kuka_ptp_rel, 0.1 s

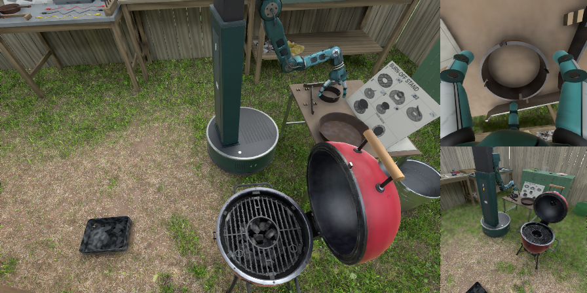R joints 6 21 85 -29 -78 -133, 535 -105 564, 0 0 -100, -58 82 0, 148, tips 0 -83 153, 72 41 153, -72 41 153. Torso joints 427. Base. Camera -422 -1094 1465, 14 62 -77, 97 -25 -2

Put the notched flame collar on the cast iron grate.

PTP_REL {A1 -0.01, A2 0.00, A3 -0.10, A4 -0.02, A5 0.09, A6 0.07}
